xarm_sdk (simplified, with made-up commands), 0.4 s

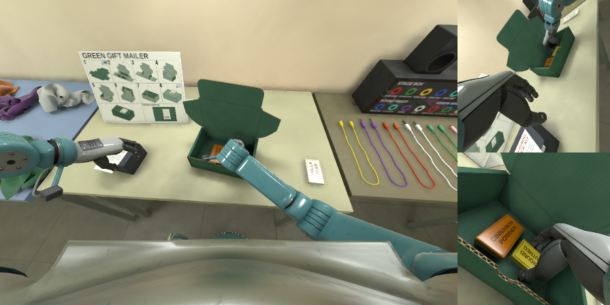R 453 -22 18, -1 0 -100, 97 -26 -1, 59, tips 15 9 124, 21 83 125, 4 84 125. L 365 315 151, 13 0 -99, -71 70 -9, 37, tips 15 -21 124, 21 -73 125, 4 -73 125. Base. Head 0 57. Camera 132 0 566, 54 0 -84, 0 -100 0
right.set_servo_cartesian([452.9, -22.4, 18.4, -179.6, -0.1, 75.0])
right.set_gripper_position(525)
right.move_thumb(15.2, 9.5, 124.4)
right.move_index(20.9, 83.5, 125.3)
right.move_middle(4.4, 84.1, 125.3)
left.set_servo_cartesian([364.9, 315.2, 151.1, -174.7, 5.5, -134.4])
left.set_gripper_position(327)
left.move_thumb(15.0, -20.9, 124.4)
left.move_index(21.1, -72.7, 125.3)
left.move_middle(4.3, -73.1, 125.4)
base.move(0.0, 0.0, 0.0)
head.move(0.1, 57.3)

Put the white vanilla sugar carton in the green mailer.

right.set_servo_cartesian([454.2, -22.6, 51.5, -179.8, -0.1, 75.0])
right.move_thumb(15.3, 9.6, 124.4)
right.move_index(20.9, 83.7, 125.3)
right.move_middle(4.4, 84.0, 125.3)
left.set_servo_cartesian([365.2, 315.1, 151.0, -174.7, 5.5, -134.4])
left.set_gripper_position(331)
left.move_thumb(15.3, -20.2, 124.4)
left.move_index(21.1, -73.4, 125.3)
